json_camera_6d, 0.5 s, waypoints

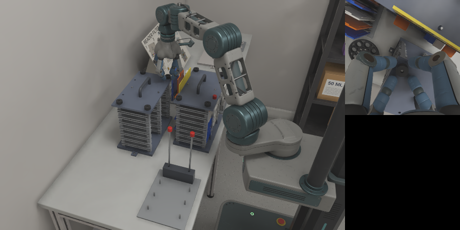R -20 -175 1360, -1 79 62, -58 50 -64, 36, tips 0 -27 157, 28 0 157, 0 27 157, -27 0 157. Base. Camera 951, 1 -79 -62
{"arm": {"position": [-0.020, -0.175, 1.360], "rotation": [0.811, 0.365, -0.457, -0.584, 0.496, -0.642], "gripper": 0.036, "thumb": [0.000, -0.027, 0.157], "index": [0.028, 0.000, 0.157], "middle": [0.000, 0.027, 0.157], "ring": [-0.027, 0.000, 0.157]}, "base": [0.000, 0.000, 0.000]}

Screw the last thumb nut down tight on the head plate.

{"arm": {"position": [-0.020, -0.175, 1.361], "rotation": [0.816, 0.360, -0.452, -0.578, 0.497, -0.647], "gripper": 0.027, "thumb": [0.000, -0.022, 0.157], "index": [0.023, 0.000, 0.157], "middle": [0.000, 0.023, 0.157], "ring": [-0.023, 0.000, 0.157]}, "base": [0.000, 0.000, 0.000]}
